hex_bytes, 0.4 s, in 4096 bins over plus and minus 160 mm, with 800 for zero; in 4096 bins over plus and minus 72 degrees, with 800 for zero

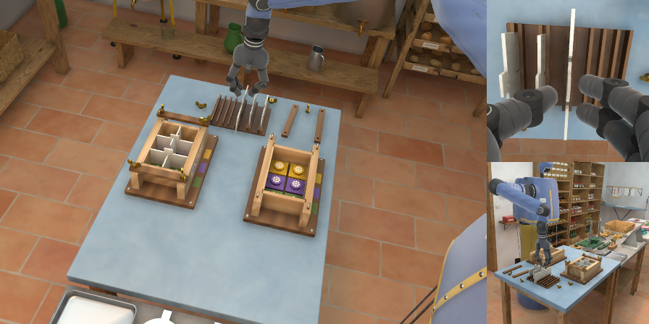R 95 998 1197, -4 100 0, -98 -4 21, 19, tips 0 -22 177, 15 20 178, -15 20 178. Base. Camera 1108, 7 75 66, 100 -9 0

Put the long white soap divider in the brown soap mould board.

7F98018D77F07FE802EC380084A7E68007C67E78007CC7F4800800800
